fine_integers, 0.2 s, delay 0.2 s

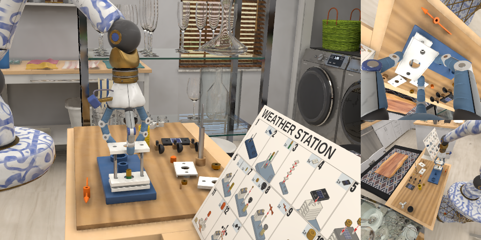R 407 -214 1022, 1 -2 -100, -2 100 -2, 67, tips 0 -49 147, 31 21 146, -33 20 146. Base. Camera 281 -1132 1336, 26 93 -27, 96 -26 3
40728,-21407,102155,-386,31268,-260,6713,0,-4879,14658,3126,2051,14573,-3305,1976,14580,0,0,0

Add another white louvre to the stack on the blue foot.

40792,-21392,101377,-392,31253,-261,5212,0,-3598,14490,2843,1109,14462,-3346,1324,14505,7,-2,2
